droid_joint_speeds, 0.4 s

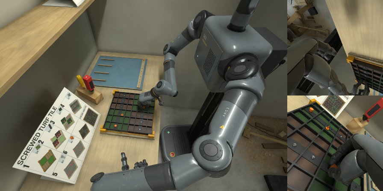R joints 26 29 -79 110 -9 -90 96, 420 3 930, 4 -2 -100, 98 -17 4, 4, tips 17 34 123, 24 56 124, 6 55 125, -14 43 57. L joints 53 66 -70 55 136 -106 114, 486 368 1037, -3 -97 -24, 76 -18 63, 94, tips 17 8 123, 29 -101 125, 6 -103 125, -13 -40 67. Torso joints 827. Base. Camera 448 561 1726, -3 -63 -77, -100 5 0

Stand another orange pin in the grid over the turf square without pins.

[0.01, -0.01, 0.00, -0.03, 0.00, 0.01, 0.00, 1.00, 0.000, 0.000, 0.000, 0.000, 0.000, 0.000, 0.000, 0.000, 0.000, 0.000, 0.000, 0.000, 0.00, 0.00, 0.00, 0.00, 0.00, 0.00, 0.00, 0.02, 0.000, 0.000, 0.000, 0.000, 0.000, 0.000, 0.000, 0.000, 0.000, 0.000, 0.000, 0.000, 0.000, 0.000, 0.000, 0.000]
